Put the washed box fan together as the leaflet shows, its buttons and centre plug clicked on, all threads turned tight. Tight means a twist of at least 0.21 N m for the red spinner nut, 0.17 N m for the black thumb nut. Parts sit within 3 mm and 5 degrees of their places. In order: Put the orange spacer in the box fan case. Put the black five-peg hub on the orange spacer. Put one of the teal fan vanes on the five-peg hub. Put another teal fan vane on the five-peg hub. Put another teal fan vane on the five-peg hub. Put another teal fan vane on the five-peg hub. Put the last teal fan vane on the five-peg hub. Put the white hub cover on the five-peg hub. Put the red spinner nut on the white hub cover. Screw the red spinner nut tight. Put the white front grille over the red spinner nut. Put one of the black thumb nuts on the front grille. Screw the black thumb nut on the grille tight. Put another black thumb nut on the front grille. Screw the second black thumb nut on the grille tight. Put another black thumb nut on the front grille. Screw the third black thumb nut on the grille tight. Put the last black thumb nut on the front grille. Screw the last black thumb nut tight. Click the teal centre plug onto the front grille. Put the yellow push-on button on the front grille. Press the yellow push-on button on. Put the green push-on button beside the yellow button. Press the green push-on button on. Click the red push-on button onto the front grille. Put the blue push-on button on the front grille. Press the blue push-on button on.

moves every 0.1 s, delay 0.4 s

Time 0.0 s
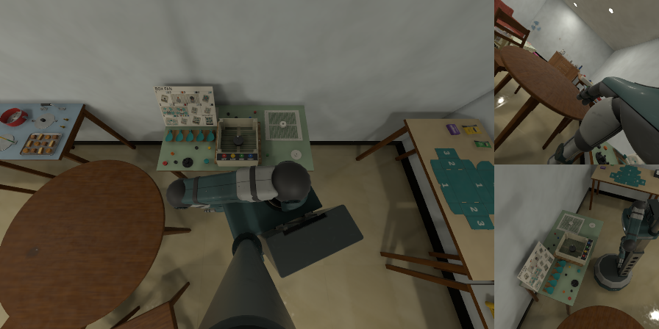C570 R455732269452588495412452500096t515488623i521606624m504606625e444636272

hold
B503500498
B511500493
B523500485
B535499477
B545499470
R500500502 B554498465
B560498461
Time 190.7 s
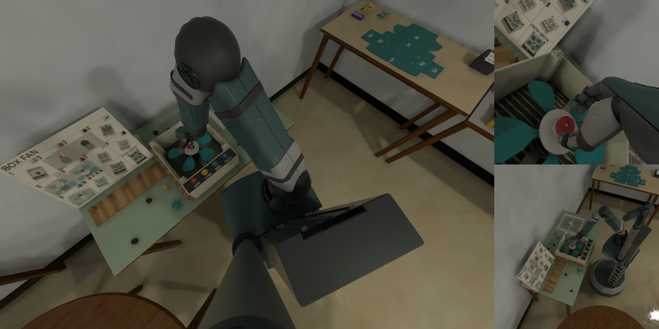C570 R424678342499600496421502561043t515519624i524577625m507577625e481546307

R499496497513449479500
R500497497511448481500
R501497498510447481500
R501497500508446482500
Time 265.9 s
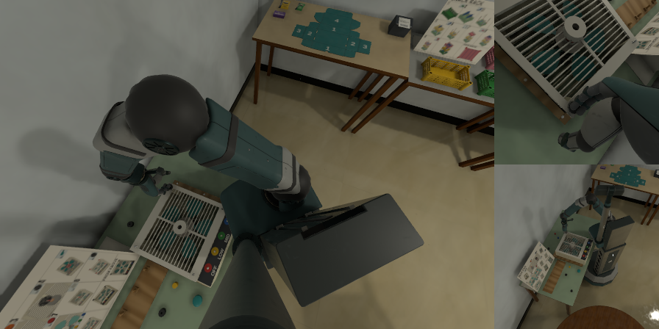C570 R412667293511580559486560421043t515518624i523576625m506576625e471546280

R497500497500443499500
R498500497500464500500
R499500498500487500500
R500500500500498500500
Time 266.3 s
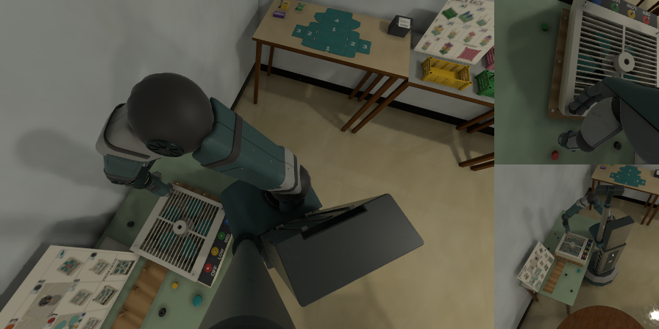C570 R409667292461580546551560439043t515518624i523576625m506576625e474544279

hold
hold
R500508500
R500516500500504500500
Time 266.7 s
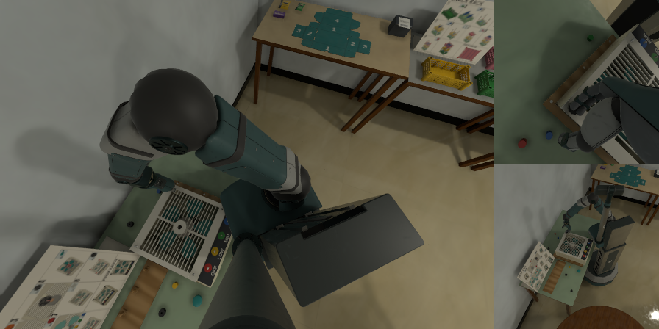C570 R407667289443580519576560475043t515518624i523576625m506576625e475543279

R501513502500525500500
R502506503500547500500i501503501
R501505504500558500500i501505501m500505502
R502505504500561501500i501507501
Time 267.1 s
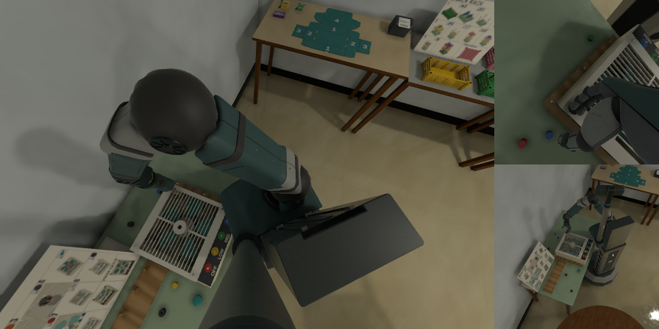C570 R407668290443580519576560475043t515518624i523576625m506576625e474544280

R503505504500562501500m500507503
R504505503500562500500i501508502m500508503
R504505502500561500500i501509502m500508503
R505506501500561500500i502510502m500509503
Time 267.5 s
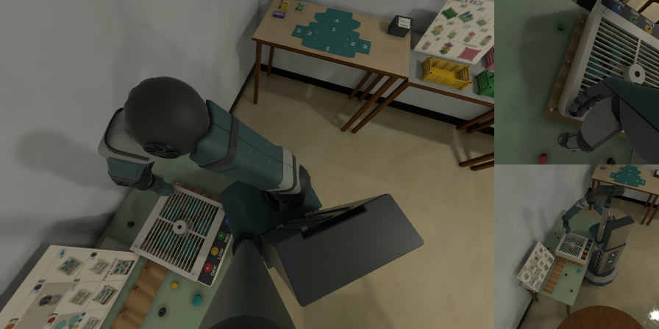C570 R409670291462580546552560439039t515518624i523572624m506572624e471546279

R505506500500561500500m500509503
R505506500500562500500i502511501m500510503
R504507498500562500500i502512501
R504507497500562499500m500511502
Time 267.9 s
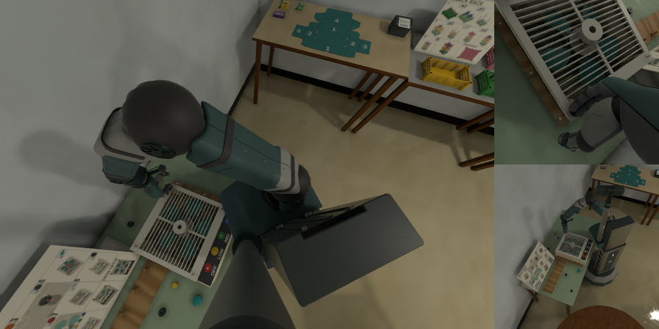C570 R412670292512580559485560422039t515518624i523572625m506573624e469548280

R503507497500562499500i502513500m499511502
R502507496500562499500i502514500m499512502
R501507496500561499500
R500506496499562499500i502515501m499513503
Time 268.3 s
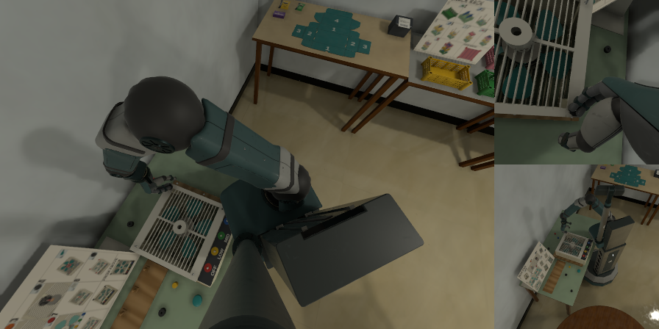C570 R415670290552580529429560462040t515518624i524572625m507573625e469548283

R498506497499562499500i502515501m499514503
R497507498499562498500i502515501
R497507498499561498500i502515501m500514503
R497507499499561498500i502516501m500515503
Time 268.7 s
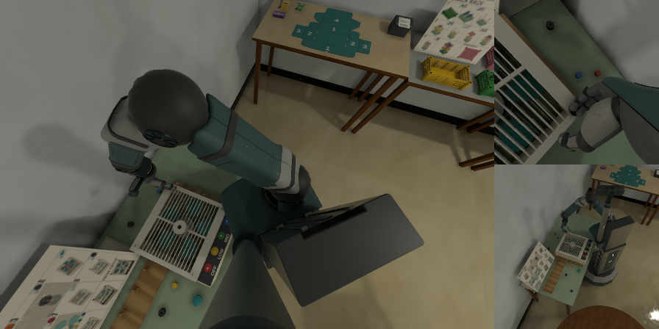C570 R415670286555581477426559531040t515518624i524573625m506573625e470547284

R497507500499562499500
R496508501500562499500i503516500m500515502
R497508502499562499500m500516502
R497508502500561499500i503517500
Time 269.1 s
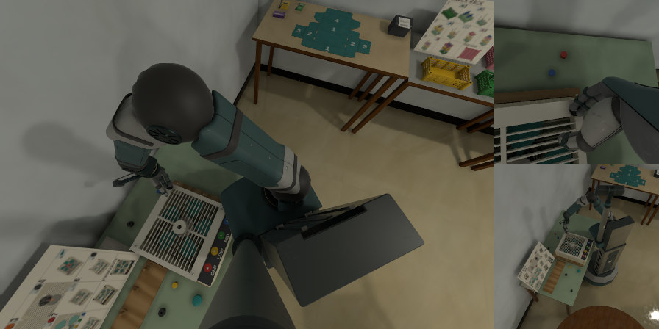C570 R412670284516580442477560577041t515518624i523574625m506574625e473545284

R498508503500562499500i503517501
R498506504500557499500
R500499503500537500500m500516503
R501493501500511500500
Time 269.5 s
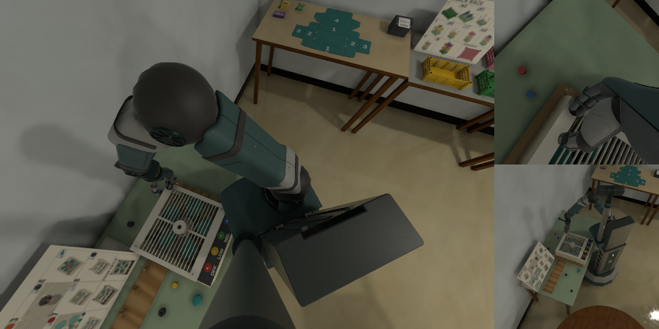C570 R408670284466580450544560566042t515518624i523575625m506574625e474544283

R503494499500479500500m500511501
R503497497500453500500i501506499m500505500
R503500496500442500500i500500499m500499499
R503500496500440500500i498489500m500495499
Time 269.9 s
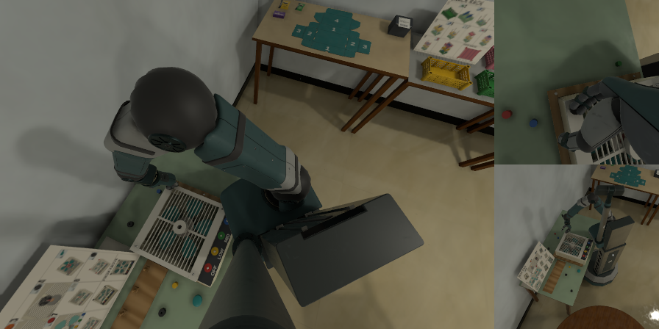C570 R406668287441580486578560518047t515518624i524579626m506580626e475544281

R504500497500439500500i498487500m500489498
R505500498500439500500i498489500m500489499
R506500500500439500500m500492499
R506500501500440500500
